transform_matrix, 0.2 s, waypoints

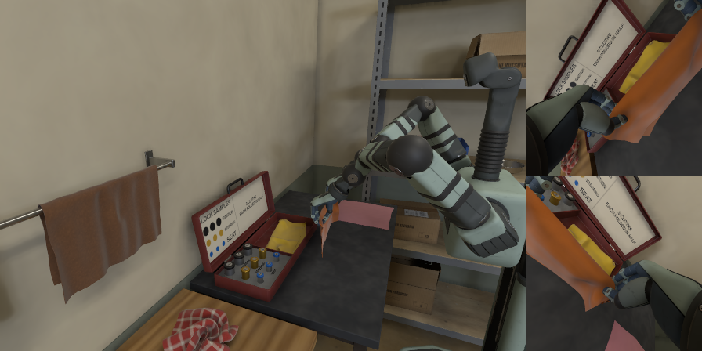R 500 -57 157, 0 0 -100, 100 1 0, 0, tips 17 38 101, 17 51 105, 4 36 104, -11 38 102. L 501 123 154, 0 0 -100, -100 0 0, 0, tips 15 -32 103, 17 -44 104, 6 -41 106, -11 -38 102. Base. Camera 268 1049 616, 41 -86 -30, -90 -43 -2
right matrix: -0.008 1.000 0.004 0.500 1.000 0.008 0.000 -0.057 0.000 0.004 -1.000 0.157; gripper: 0.000; thumb: 0.017 0.038 0.101; index: 0.017 0.051 0.105; middle: 0.004 0.036 0.104; ring: -0.011 0.038 0.102
left matrix: 0.004 -1.000 0.000 0.501 -1.000 -0.004 0.005 0.123 -0.005 0.000 -1.000 0.154; gripper: 0.000; thumb: 0.015 -0.032 0.103; index: 0.017 -0.044 0.104; middle: 0.006 -0.041 0.106; ring: -0.011 -0.038 0.102
base: 0.000 0.000 0.000

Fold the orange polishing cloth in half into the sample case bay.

right matrix: -0.008 1.000 0.005 0.500 1.000 0.008 0.002 -0.056 0.002 0.005 -1.000 0.157; thumb: 0.016 0.055 0.092; index: 0.017 0.039 0.100; middle: 0.004 0.030 0.101
left matrix: 0.003 -1.000 0.001 0.502 -1.000 -0.003 0.005 0.123 -0.005 -0.001 -1.000 0.155; thumb: 0.015 -0.049 0.096; index: 0.017 -0.034 0.100; middle: 0.004 -0.033 0.102
